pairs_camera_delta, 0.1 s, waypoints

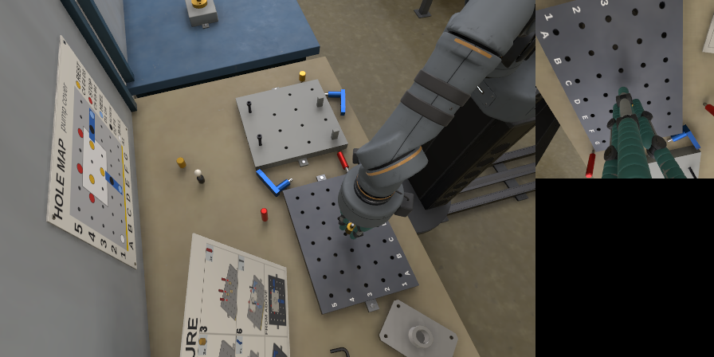R 185 108 700, 5 47 88, -71 64 -30, 18. Base. Camera 1606, -4 -47 -88

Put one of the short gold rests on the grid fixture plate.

position x=-4 y=+0 z=+4 rotation rx=-0.1 ry=-0.1 rz=-0.1 grip=-16
